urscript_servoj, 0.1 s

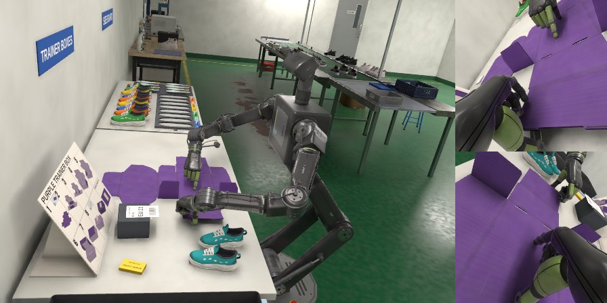R joints 53 30 -66 93 79 -60 -33, 450 -15 10, 1 5 -100, 11 99 5, 80, tips 14 -21 117, 15 105 124, 6 43 74, -10 40 66, -22 39 59. L joints 38 55 -44 82 106 -58 -64, 498 277 11, 8 -19 -98, -41 89 -20, 28, tips 16 -17 107, 16 -77 107, 6 -43 74, -10 -41 66, -21 -39 60. Torso joints 394. Base. Camera 637 1528 839, -19 -90 -39, -98 15 12
servoj([0.9239, 0.5225, -1.1561, 1.6257, 1.3789, -1.0401, -0.5823]) # right
rq_move(42) # right
set_thumb([0.014, -0.021, 0.117]) # right
set_index([0.015, 0.105, 0.124]) # right
set_middle([0.006, 0.043, 0.074]) # right
set_ring([-0.010, 0.040, 0.066]) # right
set_little([-0.022, 0.039, 0.059]) # right
servoj([0.6595, 0.9674, -0.7612, 1.4234, 1.8569, -1.0150, -1.1132]) # left
rq_move(181) # left
set_thumb([0.016, -0.017, 0.107]) # left
set_index([0.016, -0.077, 0.107]) # left
set_middle([0.006, -0.043, 0.074]) # left
set_ring([-0.010, -0.041, 0.066]) # left
set_little([-0.021, -0.039, 0.060]) # left
set_torso([0.394])
set_base([0.000, 0.000, 0.0000])

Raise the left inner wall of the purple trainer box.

servoj([0.9120, 0.5132, -1.1788, 1.5968, 1.3590, -1.0444, -0.5880]) # right
rq_move(82) # right
set_thumb([0.015, -0.015, 0.120]) # right
set_index([0.017, 0.091, 0.127]) # right
set_little([-0.021, 0.038, 0.059]) # right
servoj([0.6961, 0.9824, -0.7610, 1.4820, 1.8351, -1.0300, -1.0308]) # left
set_thumb([0.017, -0.017, 0.107]) # left
set_middle([0.006, -0.043, 0.075]) # left
set_little([-0.021, -0.040, 0.059]) # left
